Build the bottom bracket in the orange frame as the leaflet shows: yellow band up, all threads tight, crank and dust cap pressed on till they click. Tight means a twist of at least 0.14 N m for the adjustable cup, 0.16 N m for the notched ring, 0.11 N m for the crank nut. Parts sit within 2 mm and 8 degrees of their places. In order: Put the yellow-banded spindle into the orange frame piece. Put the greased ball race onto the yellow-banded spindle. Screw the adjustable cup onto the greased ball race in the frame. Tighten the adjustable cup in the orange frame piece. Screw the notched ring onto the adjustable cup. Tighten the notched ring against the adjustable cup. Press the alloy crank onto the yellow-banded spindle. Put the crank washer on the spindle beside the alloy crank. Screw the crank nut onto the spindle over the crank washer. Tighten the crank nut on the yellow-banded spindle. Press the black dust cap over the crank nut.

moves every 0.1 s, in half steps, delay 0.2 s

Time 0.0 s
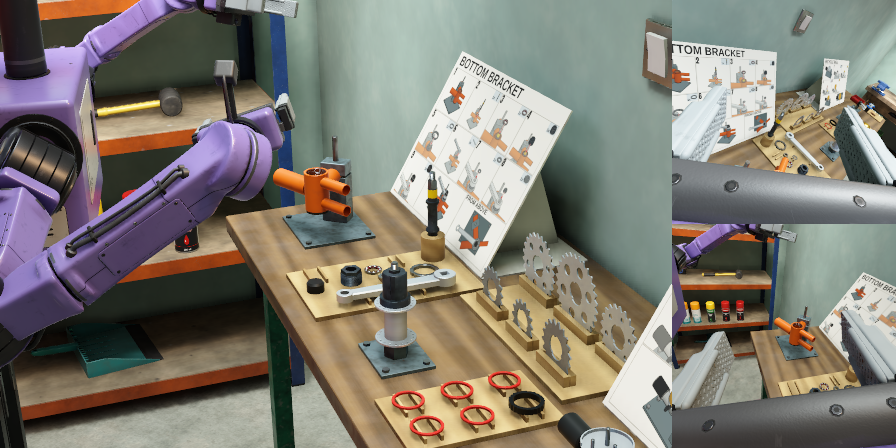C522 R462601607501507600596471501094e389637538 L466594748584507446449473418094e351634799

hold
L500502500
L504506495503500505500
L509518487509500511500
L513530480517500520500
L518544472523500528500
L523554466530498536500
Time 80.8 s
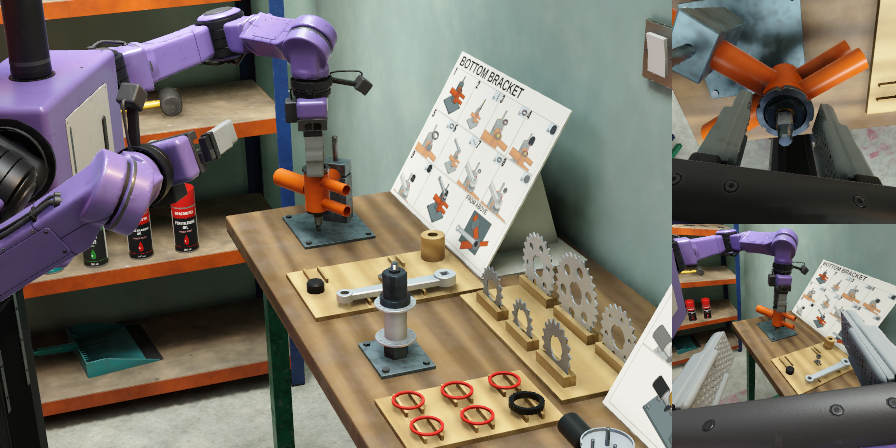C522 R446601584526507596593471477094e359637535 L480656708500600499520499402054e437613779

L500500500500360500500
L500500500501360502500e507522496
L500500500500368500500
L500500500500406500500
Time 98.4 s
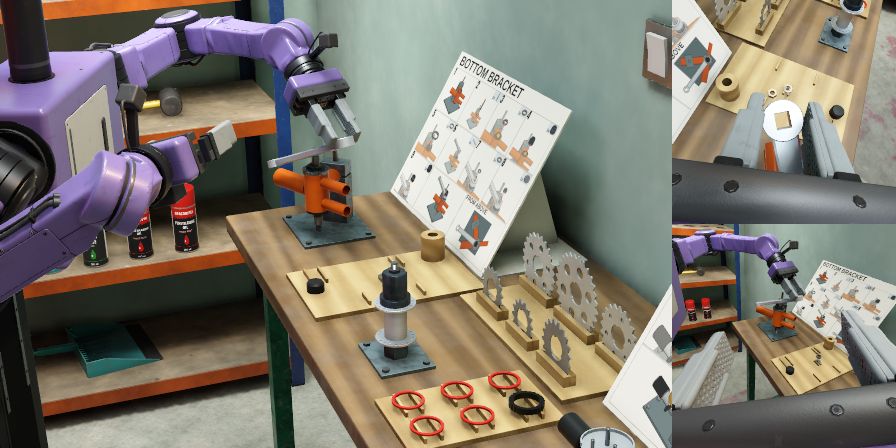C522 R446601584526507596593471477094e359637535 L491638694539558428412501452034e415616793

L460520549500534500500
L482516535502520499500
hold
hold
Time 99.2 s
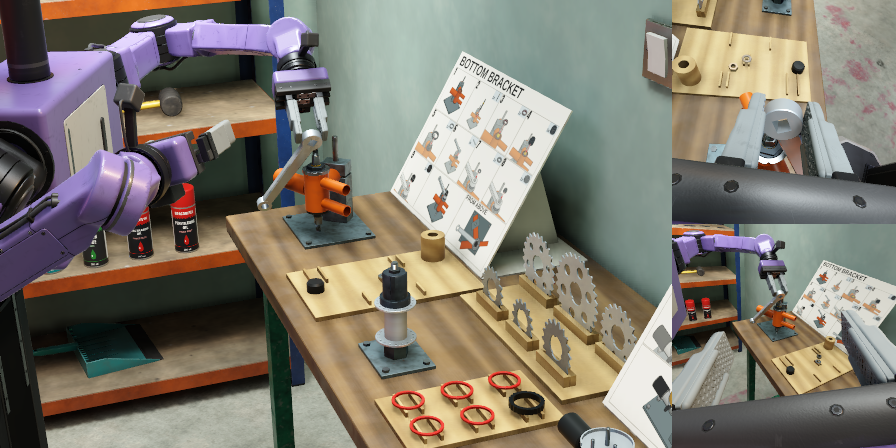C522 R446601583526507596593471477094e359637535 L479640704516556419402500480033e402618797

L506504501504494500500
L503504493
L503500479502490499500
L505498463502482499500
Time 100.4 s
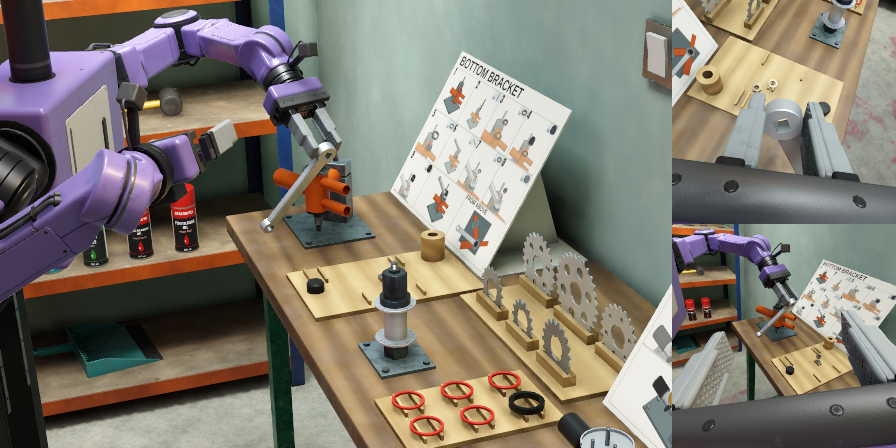C522 R446601584526507596593471477094e359637535 L486640685547558434418501442033e414616794

L564500426498440497500
L563504429498440497500
L558510432498442497500
L553512438499446498500
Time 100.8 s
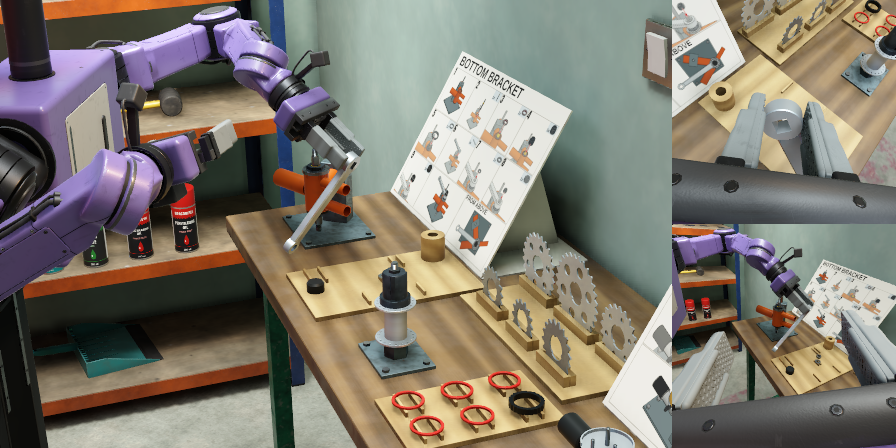C522 R446601584526507596593471477094e358637535 L497641673567558454442502419033e435612781

L542514447499452498500
L534514457499460498500
L523512469499470498500
L516506480500480500500
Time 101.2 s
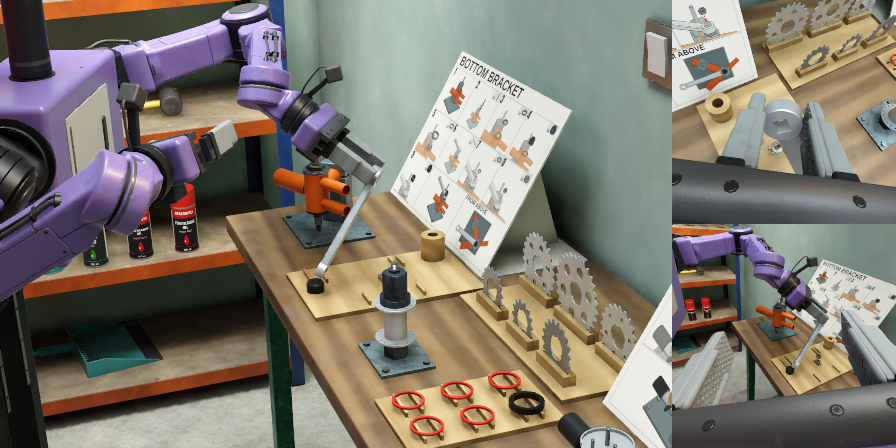C522 R447601584526507596593471477094e359637535 L506643661579557477472501404033e452607757

L508504490
hold
L500500500500498500500
hold
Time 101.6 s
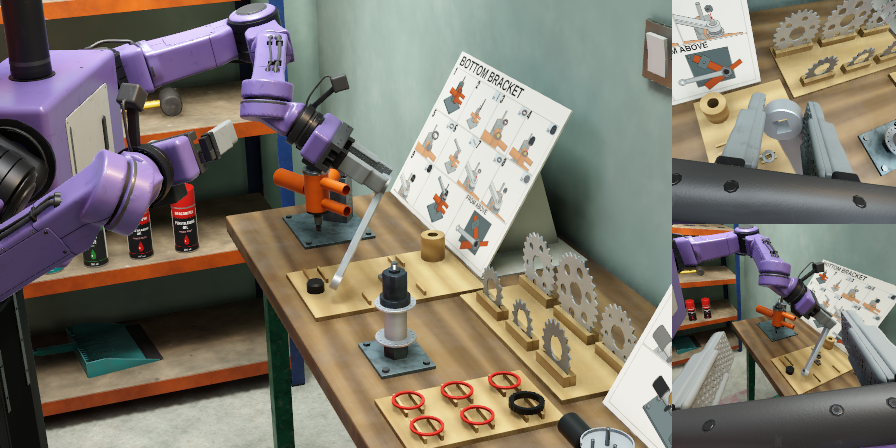C522 R446601584526507596593471477094e359637535 L508644658581557484480502402033e455605750

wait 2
L499504498
L498508497498500501500
L497518495
L498524494
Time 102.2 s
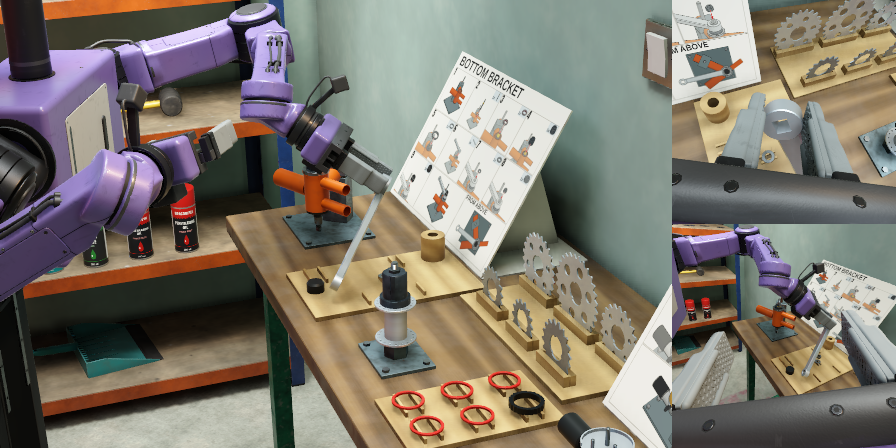C522 R446601584526507596593471477094e359637535 L508645658581557485481501402033e455606750

L509530492497500499500
L522534490
L538536490
L549538488
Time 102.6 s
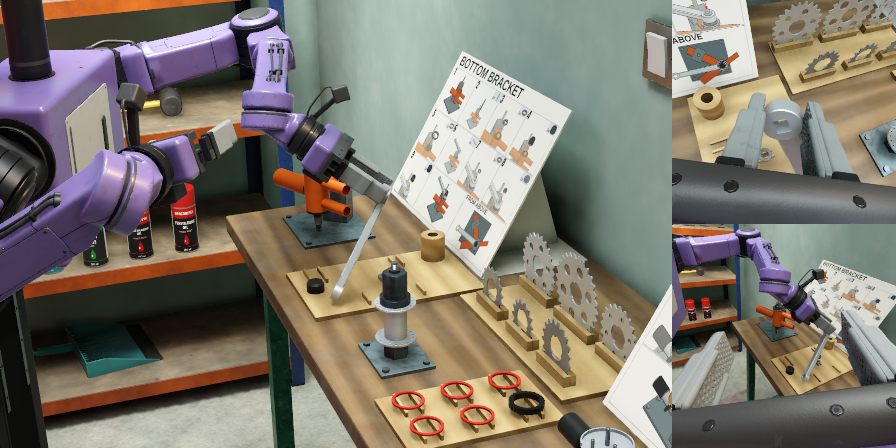C522 R446601584526507596593471477094e359637535 L509650657581556484481500402033e456608748

L552546488
L554548487
L550552489
L547554491
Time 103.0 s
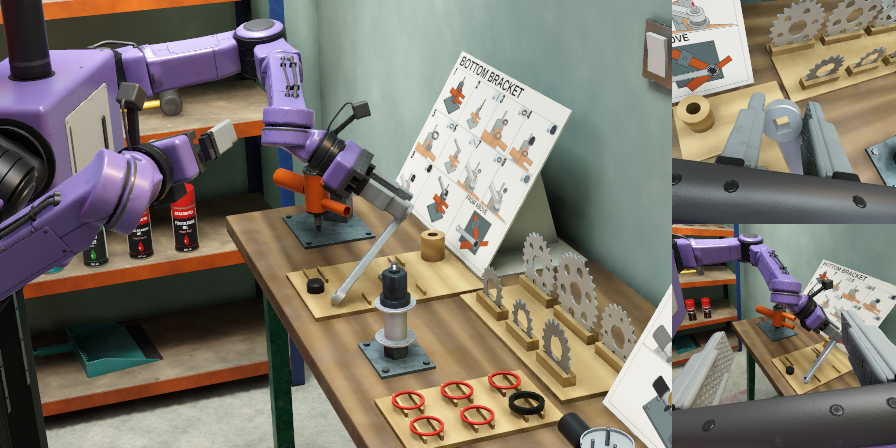C522 R446601584526507596593471477094e359637535 L517655655581557484481499402034e457612746

L542556492
L539560494
L535562495
L530564495e501546483
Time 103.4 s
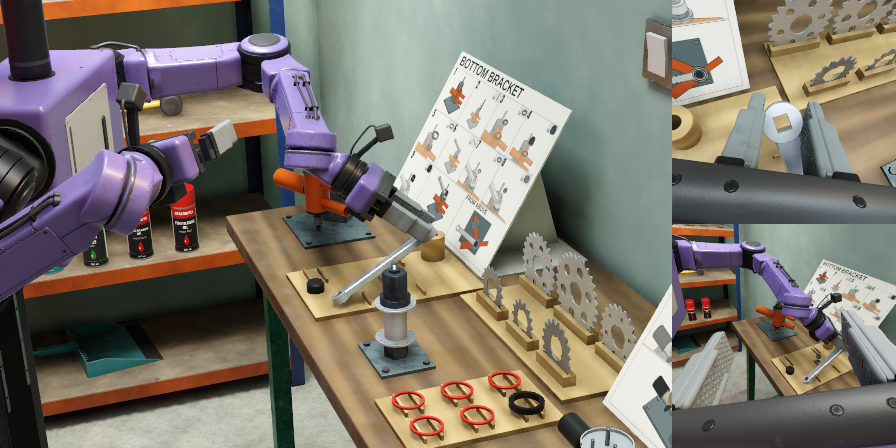C522 R446601584526507596593471477094e358637535 L526665653581557484481499402034e459619741

L524560497e500542486
L519554497
L515544498
L511534498
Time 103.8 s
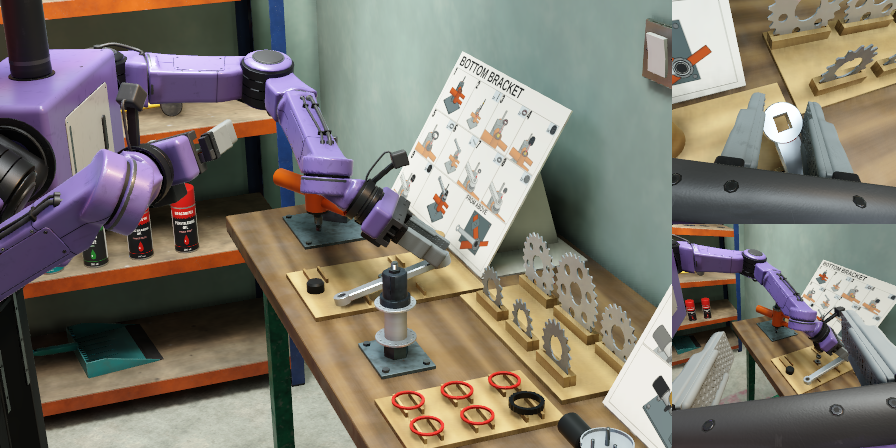C522 R446601584526507596593471477094e358637535 L530675652581557484481499402034e459624739

L507526500
L504516502
L503508501
hold
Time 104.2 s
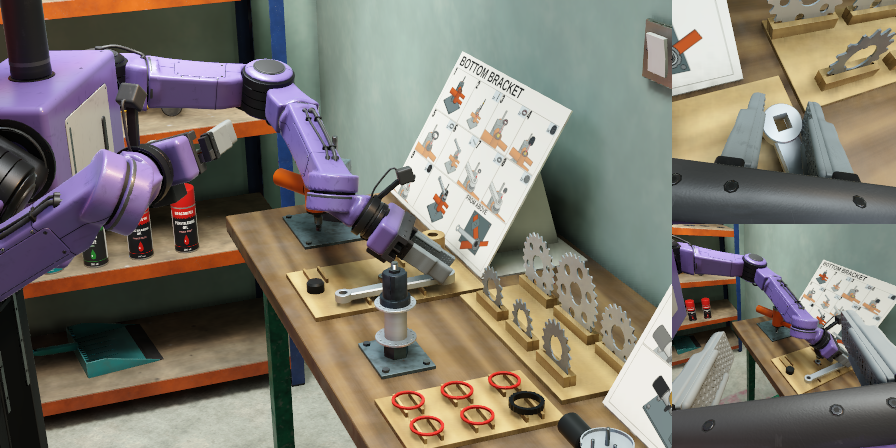C522 R446601584526507596593471477094e359637535 L532681652581557484481500402033e459628737

hold
L501502502500502500513
hold
hold
L500500500
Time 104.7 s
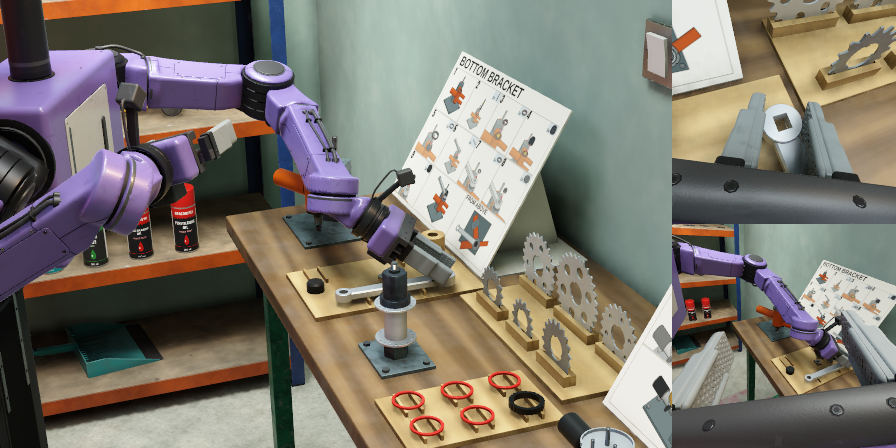C522 R446601584526507596593471477094e359637535 L532681652581557483480499402046e459629737

L500500500502498499500
L500500500500494500500
L500498500501490502500
L500496500501482502500
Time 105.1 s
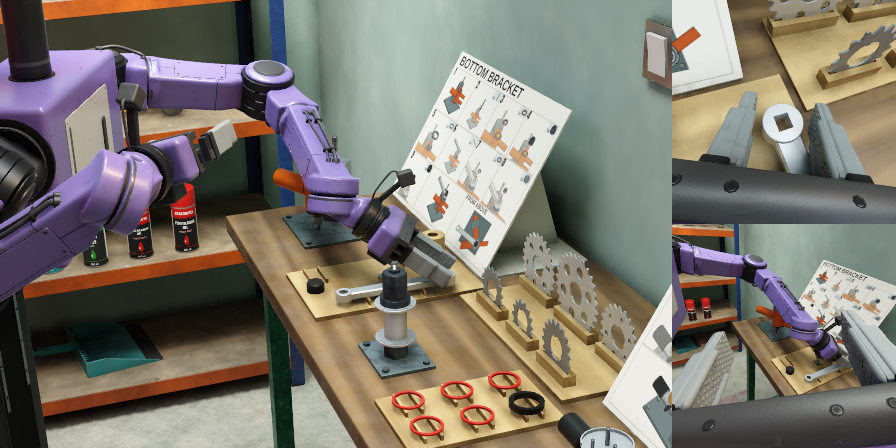C522 R446601584526507596593471477094e359637535 L532681652581557484480500402046e459629737

L498496501500474504500
L499496503500466504500
L498496501500462504500
L497498502499462503500
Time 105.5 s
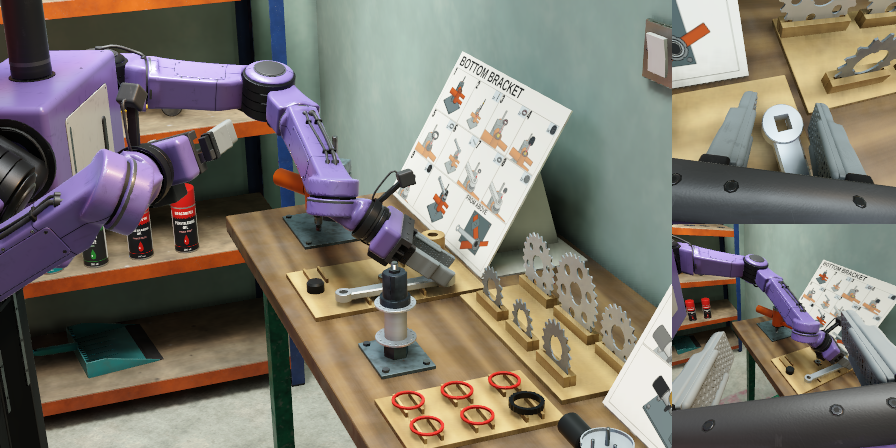C522 R446601584526507596593471477094e359637535 L532681652581558493492500400046e460628733

L495500503499464503500
L495500503501472502500
L497498502501480502500
L498498501500488500500
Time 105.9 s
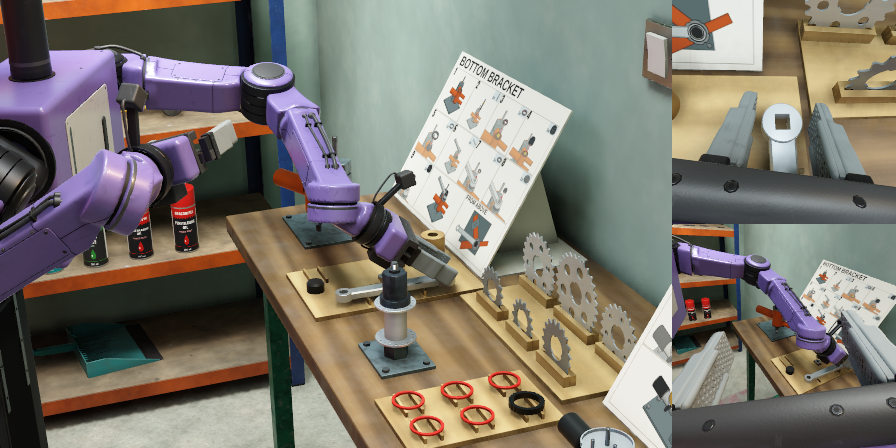C522 R446601584526507596593471477094e359637535 L532681653580560510513500401046e460626724

L500500500
hold
L500500500
hold
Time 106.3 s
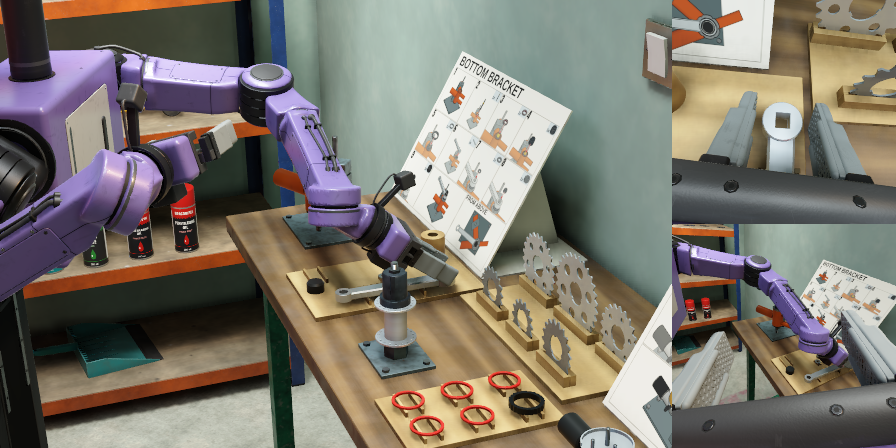C522 R446601584526507596593471477094e359637535 L531680653579560516520500402046e460626720

hold
L501502502
L501504502
L503508501501500502500
L503512501
L503512501
L501510502
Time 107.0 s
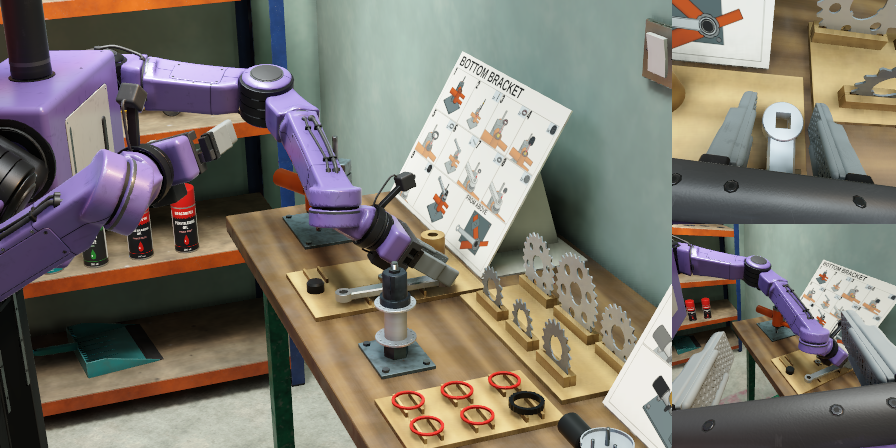C522 R446601584526507596593471477094e359637535 L532681653578560516520500402046e460626719

hold
hold
hold
L500500500500500500460
